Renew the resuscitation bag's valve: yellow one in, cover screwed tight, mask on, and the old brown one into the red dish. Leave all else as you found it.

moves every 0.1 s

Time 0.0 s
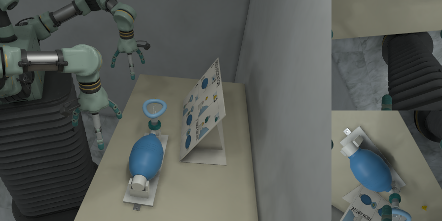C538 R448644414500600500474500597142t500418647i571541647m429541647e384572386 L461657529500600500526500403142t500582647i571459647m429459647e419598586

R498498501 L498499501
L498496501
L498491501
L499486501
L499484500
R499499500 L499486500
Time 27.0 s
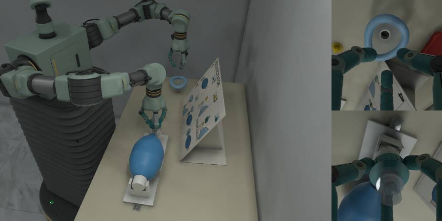C538 R490689469500600500595500470045t500472645i529517646m473515646e441612421 L520676568500600500564500577032t500524646i521488646m479488647e477623624

Rt500498500i502500500m499501500 L498498500
R498499500500499500500t500497500i503501500m498502500
R498499500500513500500t500497500i503501500m498502499e501507499
R498499500500529500500t500494500i504502500m496503499
R498499500500549500500t500494501i502501500m496502500
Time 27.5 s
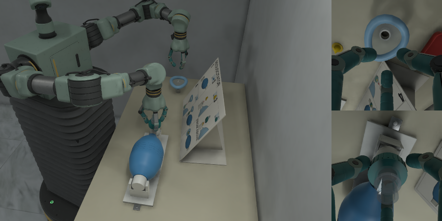C538 R490689469500600500592500460056t500466646i533519646m469518646e441613421 L520676568500600500564500577032t500524646i521488646m479488647e477623624

R498499499500565500500
R498499499500575500500i499500500
R499499499500579499500
R498498500500581499500
R499499500500581499500
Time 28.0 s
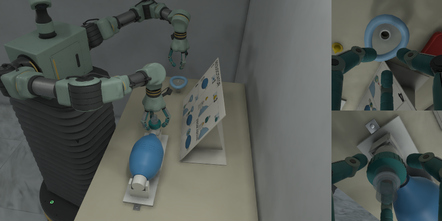C538 R490689469500600500517500402059t500463647i533519646m467519647e441616420 L520676568500600500564500577032t500524646i521488646m479488647e477623624

R498499500500581500500
R498499499500581500500e502514499
R498499499500581500500
R499498499500582499500
R498499500500582499500
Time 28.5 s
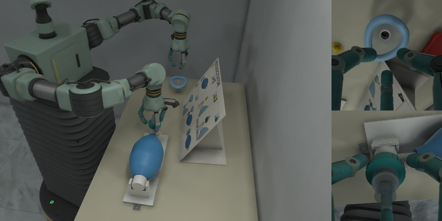C538 R490689469500600500422500438059t500463647i533519646m467519647e442620419 L520676568500600500564500577032t500524646i521488646m479488647e477623624

R499498500500582499500
R498499500500581500500e502517500
R499499500500581500500
R499499500500581500500
R499499500500580500500t500504500i497498500m504498500
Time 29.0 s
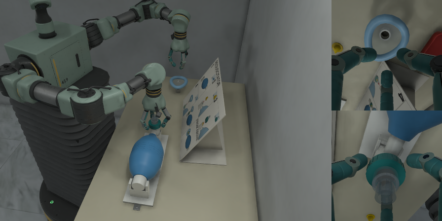C538 R490689469500600500408500539059t500463647i533519646m467519647e442626418 L520676568500600500564500577032t500524646i521488646m479488647e477623624

R498499500500571500500t500505500i496498500
R498499500500559500500t500505500i496498500m504498500
R498499499500539500500t500505500i496498500m504498500
R498499499500519500500t500499500i496498500m504497500
R498498499500495500500t500499500i496498500m500499500e500503500
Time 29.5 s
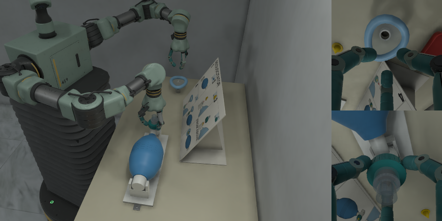C538 R490689469500600500449500586049t500467647i528516646m472517647e442630418 L520676568500600500564500577032t500524646i521488646m479488647e477623624

R499498500500474499500t500501500i501500500m501499500
R499498500500452499500t500517495i482490493m519488492
R499499500500435500500t500532486i466480479m536479478
R499499500500425500500t500540477i456474464m545474464
R498498500500421500500
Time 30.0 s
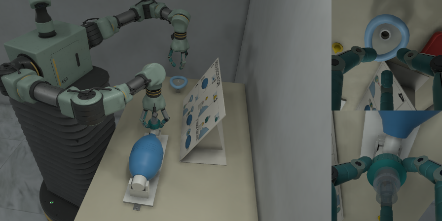C538 R490689469500600500410500543044t500470646i525517646m473515646e442627418 L520676568500600500564500577032t500524646i521488646m479488647e477622624

R498498500500419500500i458473466m544475466
R498497500500419500500
R498497499500418500500t500537479i459472466m545476466e500489503
R498498499500419500500
R498498499500419500500
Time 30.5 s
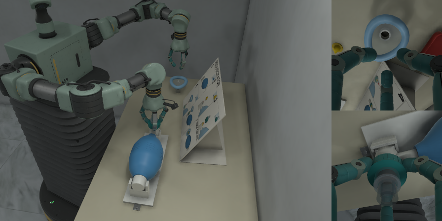C538 R490689469500600500425500433044t500471646i525517645m474515646e442621418 L520676568500600500564500577032t500524646i521488646m479488647e477623624

R498498499500419500500
R498498499500419500500
R499498499500418500500
R499498499500418500500
R499497499500418500500
